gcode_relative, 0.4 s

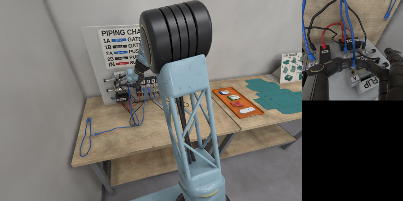R 809 119 238, 44 35 -82, -2 92 38, 6, tips 0 -12 158, 30 94 176, 0 17 161, -30 94 176. Base. Head -16 40. Camera 22 180 749, 74 -21 -64, -28 -96 0

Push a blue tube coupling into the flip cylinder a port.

G91 G1 X2.4 Y-0.2 Z0.4 A0.0 B0.0 C0.0 S0.0
M100 (middle) 0.0 -0.3 -0.9
